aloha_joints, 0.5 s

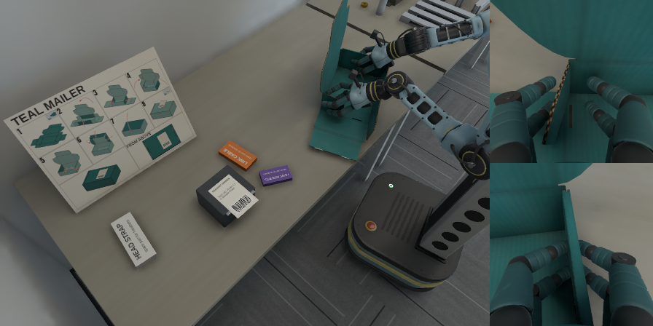R joints 0 32 -46 109 -17 -55 148, 461 -134 791, 73 5 -68, 7 -100 1, 3, tips 19 -9 127, 19 10 128, -19 13 129, -19 -6 126. L joints -16 2 -32 104 -50 -53 149, 453 109 804, 79 16 -59, 21 -98 1, 37, tips 18 26 131, 19 -26 131, -19 -27 131, -19 26 131. Torso joints 746. Base. Camera 221 946 1619, 33 -48 -81, -83 -56 -1
[-0.276, 0.043, -0.552, 1.823, -0.866, -0.932, 2.597, 0.33, 0.018, 0.026, 0.131, 0.019, -0.026, 0.131, -0.019, -0.027, 0.131, -0.019, 0.026, 0.131, 0.008, 0.553, -0.800, 1.901, -0.301, -0.966, 2.587, 0.03, 0.019, -0.009, 0.127, 0.019, 0.010, 0.128, -0.019, 0.013, 0.129, -0.019, -0.006, 0.126, 0.746, 0.000, 0.000, 0.000]

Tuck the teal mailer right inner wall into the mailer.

[-0.261, 0.074, -0.545, 1.823, -0.806, -0.901, 2.558, 0.34, 0.019, 0.027, 0.131, 0.019, -0.026, 0.131, -0.019, -0.027, 0.131, -0.019, 0.026, 0.131, -0.013, 0.563, -0.799, 1.925, -0.309, -0.961, 2.595, 0.00, 0.019, 0.003, 0.121, 0.019, -0.016, 0.112, -0.019, -0.016, 0.111, -0.019, 0.015, 0.113, 0.746, 0.000, 0.000, 0.000]
